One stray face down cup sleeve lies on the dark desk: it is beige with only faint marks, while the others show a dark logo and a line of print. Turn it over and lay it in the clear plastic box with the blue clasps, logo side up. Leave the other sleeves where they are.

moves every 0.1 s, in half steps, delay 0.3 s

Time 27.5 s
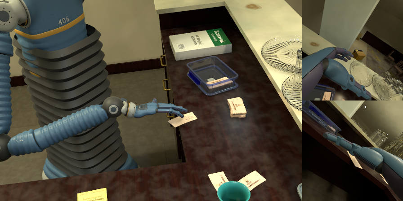C533 R482751584554584507584446499092t626540580i525635632m505658630r487636632e316739551 L547622638557534425424487436116t515527639i523389642m506389642r489389637e527649769

hold
hold
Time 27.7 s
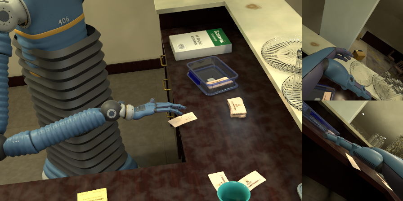C533 R482749583559580511580440502092t626540580i525635632m505658630r487636632e313737549 L547622638557534426424487436116t515527639i523389642m506389642r489389637e527649770

R496500488502494490500t482482528i498472510m501449513r503473506
R493498477504488482500t453469550i498469510m501446513r503469506
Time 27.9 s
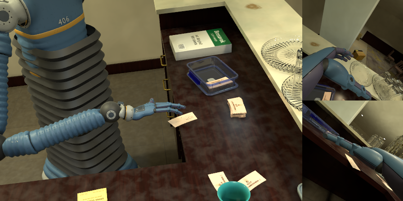C533 R482749583560579511580439502092t626540580i525635632m505658630r487636632e313736549 L547622638557534426424487436116t515527639i523389642m506389642r489389637e527649770

R491496469505486475500t421470553i499474506m500459505r502474503
R493494468507484470500t410488532i500486501m500486499r500488500
R494498470508482467500t439501512i500489500m500492499r500491500
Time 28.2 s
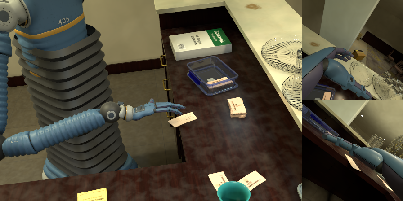C533 R482749583562578513578438503085t622534589i524627636m506642638r488627635e312735548 L547622638557534426424487436116t515527639i523389642m506389642r489389637e527649769

R494498470508482467500t473502502i500490500m500492500r500491500
R496502475506482468500t494492496i500490500m500490501r500490500
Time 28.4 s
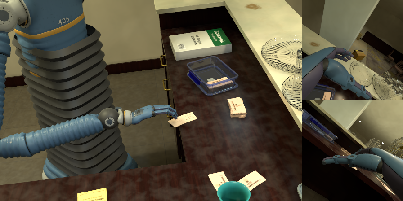C533 R481748579567572517572431506080t575509632i523604642m506605643r490605638e310731543 L547622638557534426424487436116t515527639i523389642m506389642r489389637e527649769

R499502480506482468500t499489496i500490500m500489500r500490500
R502504486509482469500t500495496i500490500m500489500r500490500
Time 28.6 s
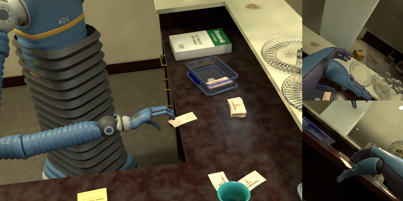C533 R481747577574563523563423508074t521509647i523596642m506599642r490599637e309724536 L547622638558534426424487436116t515527639i523389642m506389642r489389637e527649770

R503504487509482469500t501501498i500490500m500490500r500490500
R507506492506482468500t500505501i500490500m500490500r500490500
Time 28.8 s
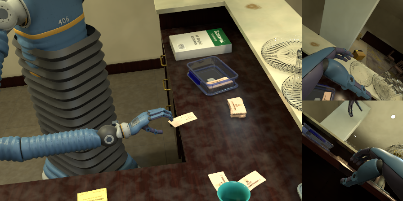C533 R481746574579554529553416510071t515505647i523590642m506593642r490592637e310719531 L547622638558534426424487436116t515527639i523389642m506389642r489389637e527649769

R509508495506482468500t500508501i500495500m500495500r500495500
R507510501507484474500t500504501i500496500m500495500r500495500
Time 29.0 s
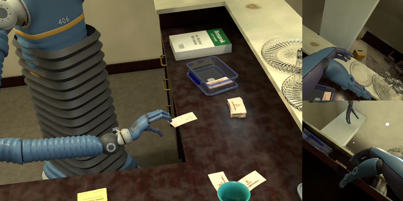C533 R482746573583544536543410510069t515500643i523583642m506585642r490585638e313716529 L547622638557534426424487436116t515527639i523389642m506389642r489389637e527649769

R507506501505488479500t500504500m500496500r500496500
R504504503501492488500m500499499
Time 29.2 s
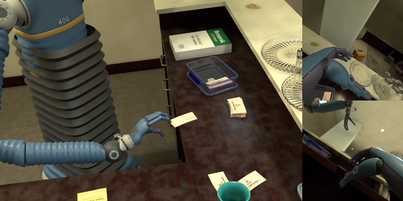C533 R482746572585533542531406511061t515502643i523576642m506579642r490578638e317716529 L547622638557534426424487436116t515527639i523389642m506389642r489389637e527649769

Rt500515502i499492498m500497499
R498500501500500500500t500501500i500500499m500499500
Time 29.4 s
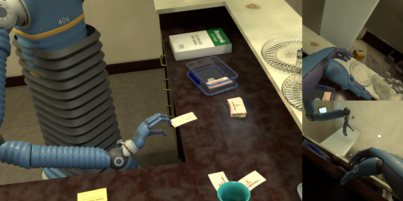C533 R483746572585523548521403510054t515507644i523574642m506576642r490576638e322718530 L547622638557534426424487436116t515527639i523389642m506389642r489389637e527649769

Rt500498499i500502500
Rt500495499
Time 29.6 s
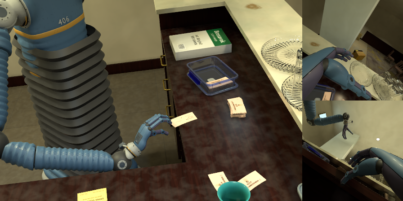C533 R484747572584519551516402510050t515508644i523572642m506574642r490573638e325719531 L547622638557534426424487436116t515527639i523389642m506389642r489389637e527649769

R506500504t500504500i500497501m500497500r500496500
R522500512t500505500m500495500r500495500
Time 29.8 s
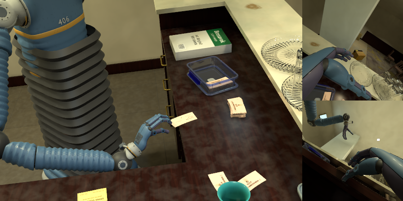C533 R484747572584519551516402510040t515515645i523568641m506572642r490573638e325719531 L547622638557534426424487436116t515527639i523389642m506389642r489389637e527649770

R531498518t500505500i500495500m500495500r500495500
R530498519t500505500i500495500m500495500r500495500
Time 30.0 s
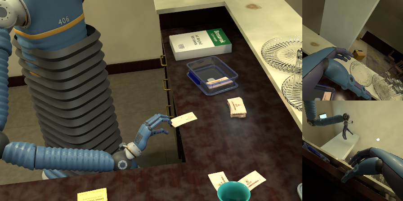C533 R484746572584519551516402510046t515511644i523572642m506573642r490573638e325719531 L547622638558534426424487436116t515527639i523389642m506389642r489389637e527649770

R519500511t500505500i500495500m500495500r500495500
R509500504t500505500i500495500m500495500r500495500
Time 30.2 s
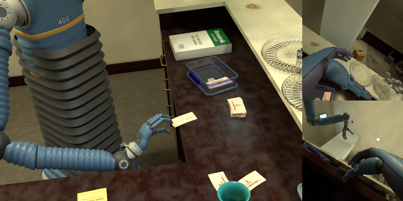C533 R486746573584519551516402510040t515515644i523569642m506570642r490569638e327719531 L547622638558534426424487436116t515527639i523389642m506389642r489389637e527649770

R501500502t500505500i500495500m500495500r500495500
Rt500505500i500495500m500495500r500495500
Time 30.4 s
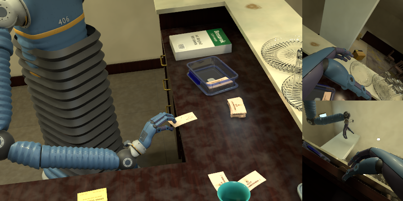C533 R489746575584519551516402510033t515518644i523566642m506566642r490566638e330720532 L547622638557534426424487436116t515527639i523389642m506389642r489389637e527649769

Rt500505500i500495500m500495500r500495500
Rt500505500i500495500m500495500r500495500
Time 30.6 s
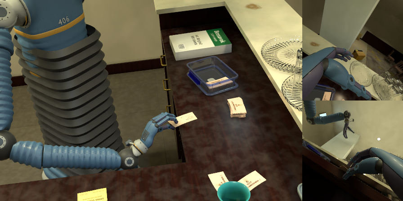C533 R491746576584519551516402510027t515521644i523562642m506563642r490563638e331721532 L547622638557534426424487436116t515527639i523389642m506389642r489389637e527649769

Rt500504500i500495500m500495500r500495500
Rt500504500i500495500m500495500r500495500
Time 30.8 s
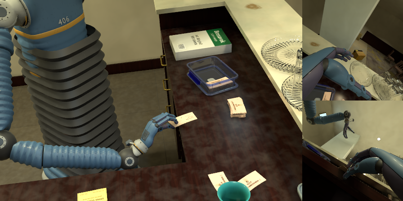C533 R491746576584519551516402510020t515524644i523559642m506560642r490559638e331721532 L547622638557534426424487436116t515527639i523389642m506389642r489389637e527649769

Rt500504499i500495500m500495500r500495500
Ri500494500m500495500r500495500
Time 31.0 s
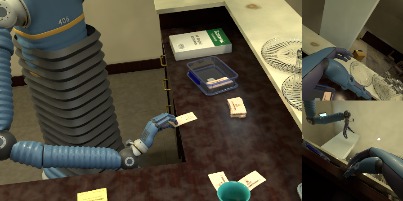C533 R491746576584519551516402510014t515527644i523556642m506556642r490556638e331721532 L547622638557534426424487436116t515527639i523389642m506389642r489389637e527649770

Rt500499500i500499500m500499500r500495500
Rt500506500i499496498m500499499r500499499
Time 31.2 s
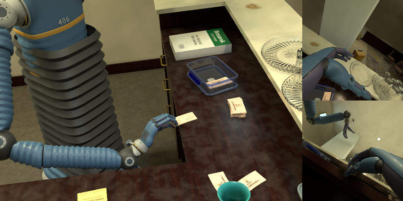C533 R491746576584519551516402510008t515530644i523553642m506553642r490553638e331721532 L547622638557534426424487436116t515527639i523389642m506389642r489389637e527649770

Rt500513499i498494496m500498498r500498499
Rt501518499i498491496m500496498
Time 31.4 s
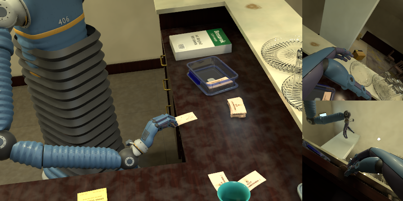C533 R491746576584519551516402510005t515531644i523551643m506551643r490550638e331721532 L547622638557534426424487436116t515527639i523389642m506389642r489389637e527649770

R497494499m500496498r500498499
R497482499i498490496m500494498r500497498
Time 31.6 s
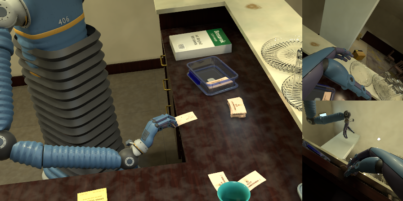C533 R491746576584519551516402510006t515530644i523550643m506550642r490548638e331721532 L547622638557534426424487436116t515527639i523389642m506389642r489389637e527649770

R495464498t501514498i498489495r500496498
R495448498r500497498
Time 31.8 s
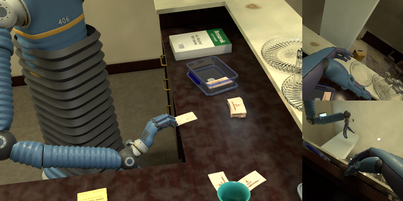C533 R491746576584518551516402510003t515533644i523550642m506551642r490549638e331721532 L547622638557534426424487436116t515527639i523389642m506389642r489389637e527649770

R494438496r500497499
R494440496e489472479
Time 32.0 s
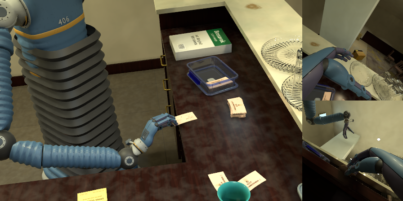C533 R491744576584518551516402510001t515534644i523550642m506550642r490549638e330720532 L547622638557534426424487436116t515527639i523389642m506389642r489389637e527649770

R493456499
R496478500
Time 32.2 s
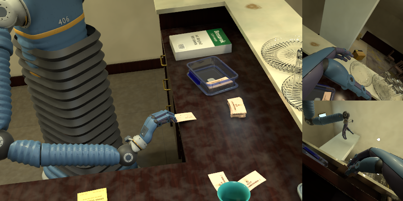C533 R490739576584518551516402510000t515535644i523549642m506549642r489548637e329718530 L547622638557534426424487436116t515527639i523389642m506389642r489389637e527649769

L497500499501500502500
hold
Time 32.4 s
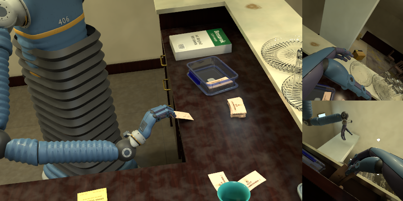C533 R490733575584519551516402510000t515536644i523549642m506548642r489548637e328716528 L547622638557534426424487436116t515527639i523389642m506389642r489389637e527649770

L496500502500500500500
R497498499
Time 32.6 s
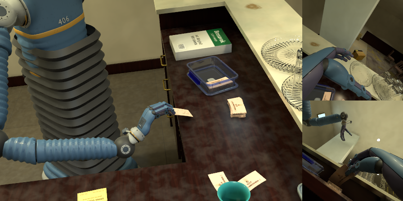C533 R489730575584519551516402510000t515535644i523549642m506548642r489548637e327714527 L547622638557534426424487436116t515527639i523389642m506389642r489389637e527649770

R498488501504502507500
R501474502506504517500
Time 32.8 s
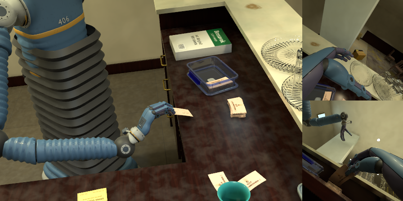C533 R489730575584519551516402510000t515535644i523549642m506548642r489548637e327714527 L547622637557535426425487436116t515527639i523389642m506389642r489389637e527649769

R504460507509504527500 L497500499
R505454511510506533500
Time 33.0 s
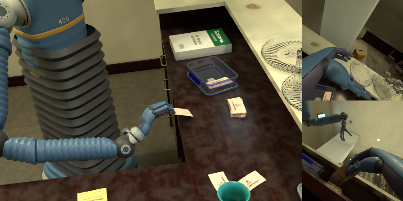C533 R489730575584519551516402510000t515535644i523549642m506548642r489548637e327714527 L547622638557534426424487436116t515527639i523389642m506389642r489389637e527649770

R510454515509508536500
R513454521509508536500
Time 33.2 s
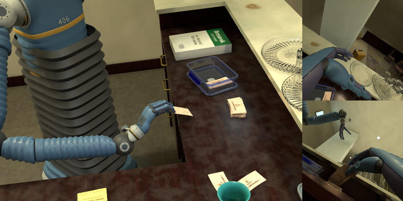C533 R490727575584522550522403507000t515535644i523549642m506548642r489548637e326713526 L547622638557534426424487436116t515527639i523389642m506389642r489389637e527649770

R517456525509506536500
R519460529509506536500
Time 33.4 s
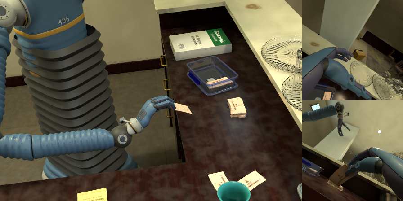C533 R490723576582530550533406503000t515535644i523549642m506548642r489548637e324710524 L547622638557534426424487436116t515527639i523389642m506389642r489389637e527649769

R522464534509508536500
R525464537506508535500
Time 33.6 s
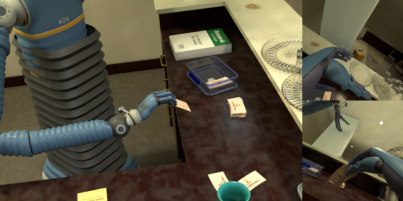C533 R492719578578539548545411499000t515535644i523549642m506548642r489548637e324708523 L547622638557534426424487436116t515527639i523389642m506389642r489389637e527649769

R530468541506508535500
R532470542507508537500
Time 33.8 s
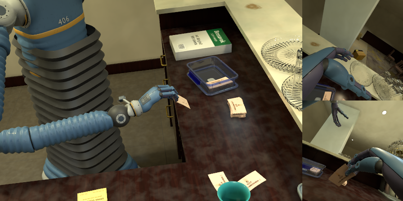C533 R494715581574547548556418495000t515535644i523549642m506548642r489548637e326707522 L547622638557534426424487436116t515527639i523389642m506389642r489389637e527649769

R533474548507508537500
R534476550507508537500
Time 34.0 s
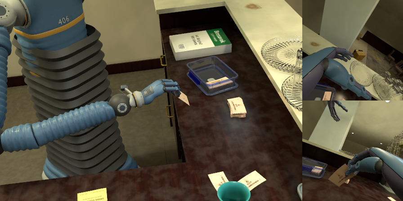C533 R496712585568555548566426491000t515535644i523549642m506548642r489548637e329709524 L547622638557534426424487436116t515527639i523389642m506389642r489389637e527649769

R538478553505510536500
R541482555505510536500
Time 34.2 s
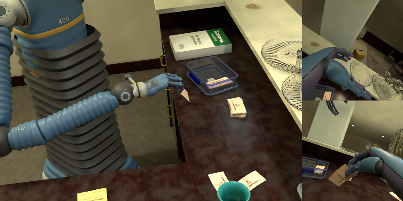C533 R499709589562562548575435487000t515535644i523549642m506548642r489548637e336712526 L547622638557534426424487436116t515527639i523389642m506389642r489389637e527649769

R542484557505510536500
R543488559505510536500
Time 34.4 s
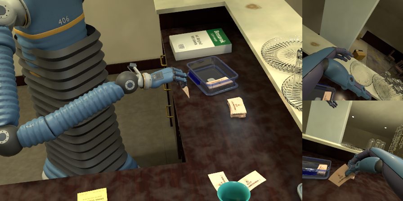C533 R503707594554569548583446483000t515535644i523549642m506548642r489548637e344713528 L547622638557534426424487436116t515527639i523389642m506389642r489389637e527649769

R544490561505510536500
R545492562505510536500
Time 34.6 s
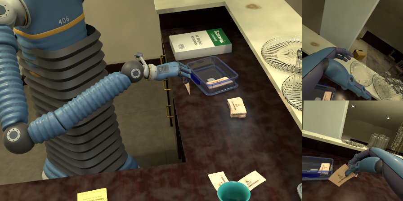C533 R507705600547574548588458479000t515535644i523549642m506548642r489548637e354713531 L547622638557534426425487436116t515527639i523389642m506389642r489389637e527649769

R547496562503510537500e611470543
R548498563503510537500
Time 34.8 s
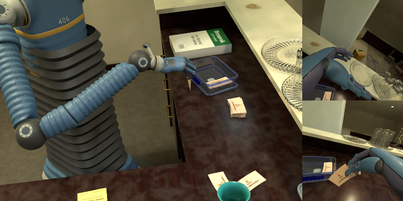C533 R511704606539579548592470475000t515535644i523549642m506548642r489548637e365711533 L547622638557534426425487436116t515527639i523389642m506389642r489389637e527649769

R546502564505510536500
R545504562505512536500
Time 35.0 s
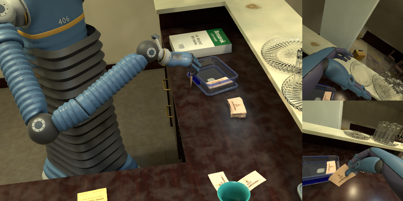C533 R516703613530582548594483471000t515535644i523549642m506548642r489548637e377708537 L547622638557534426425487436116t515527639i523389642m506389642r489389637e527649769

R545506562502512535500e598466560
R547508562502512535500e592468568
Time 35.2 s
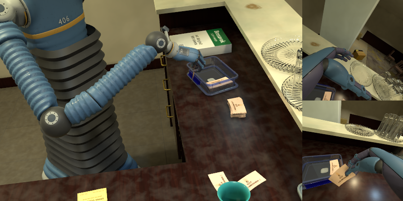C533 R520703619520585549595496468000t515535644i523549642m506548642r489548637e388705542 L547622638557534426425487436116t515527639i523389642m506389642r489389637e527649769

R543512559504514534500e586468569
R542512557504514534500
